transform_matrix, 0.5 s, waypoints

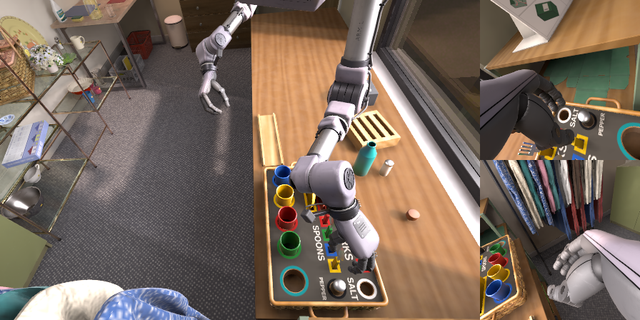R 177 -156 273, 9 72 -69, 96 -25 -14, 26, tips 15 26 125, 22 67 125, 5 67 125, -13 68 122, -33 68 109. L 476 394 218, 7 -5 -100, -32 -95 3, 41, tips 15 -19 125, 23 -75 125, 5 -75 125, -11 -40 66, -27 -38 60. Base. Camera 751 333 851, -51 -39 -77, -52 85 -9
right matrix: 0.271 0.958 0.090 0.177 0.648 -0.251 0.719 -0.156 0.712 -0.136 -0.689 0.273; gripper: 0.026; thumb: 0.015 0.026 0.125; index: 0.022 0.067 0.125; middle: 0.005 0.067 0.125; ring: -0.013 0.068 0.122; little: -0.033 0.068 0.109
left matrix: 0.944 -0.322 0.066 0.476 -0.319 -0.946 -0.053 0.394 0.080 0.029 -0.996 0.218; gripper: 0.041; thumb: 0.015 -0.019 0.125; index: 0.023 -0.075 0.125; middle: 0.005 -0.075 0.125; ring: -0.011 -0.040 0.066; little: -0.027 -0.038 0.060
base: 0.000 0.000 0.000

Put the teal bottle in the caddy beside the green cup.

right matrix: 0.271 0.958 0.091 0.177 0.648 -0.251 0.719 -0.156 0.712 -0.136 -0.689 0.273; thumb: 0.015 0.026 0.124; index: 0.022 0.067 0.126; little: -0.032 0.068 0.109
left matrix: 0.994 0.071 0.080 0.314 0.075 -0.996 -0.055 0.387 0.076 0.061 -0.995 0.237; gripper: 0.040; thumb: 0.015 -0.018 0.125; index: 0.022 -0.074 0.125; little: -0.027 -0.038 0.059
